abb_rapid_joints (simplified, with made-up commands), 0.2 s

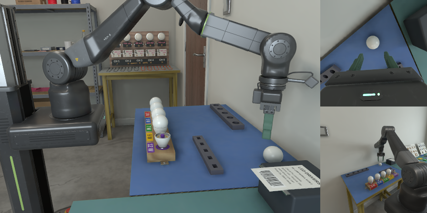R joints 23 65 45 0 71 9, 674 -326 891, 0 1 -100, -52 -85 0, 62. Torso joints 472. Base. Camera 316 -899 1148, 10 95 -29, 99 -11 -2
MoveAbsJ [22.7,64.6,44.5,0.2,71.0,8.7], v10, fine, tool0;
g_MoveTo 62.1;
Set_torso [472.2];
Set_base [0.0,0.0,0.0];

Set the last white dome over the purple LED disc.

MoveAbsJ [22.8,68.5,38.8,0.2,72.4,8.6], v150, fine, tool0;
Set_base [0.0,0.1,0.0];
